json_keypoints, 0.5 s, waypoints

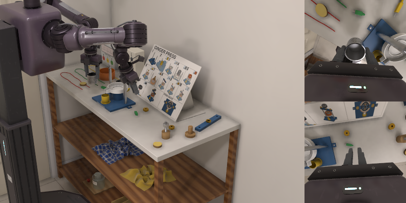R 433 -229 153, 34 -6 -94, -17 -99 0, 14. L 423 141 121, 0 0 -100, 42 -91 0, 56. Base. Camera -760 -1754 1040, 58 68 -44, 76 -65 0
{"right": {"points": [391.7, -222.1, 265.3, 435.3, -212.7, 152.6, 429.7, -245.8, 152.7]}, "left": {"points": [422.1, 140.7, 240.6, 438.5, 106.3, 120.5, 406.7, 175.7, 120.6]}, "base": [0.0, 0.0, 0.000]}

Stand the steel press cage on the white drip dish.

{"right": {"points": [391.8, -223.1, 265.0, 435.5, -213.5, 152.4, 429.9, -246.6, 152.4]}, "left": {"points": [440.9, 32.1, 280.1, 455.0, 2.1, 160.1, 427.3, 62.7, 160.2]}}
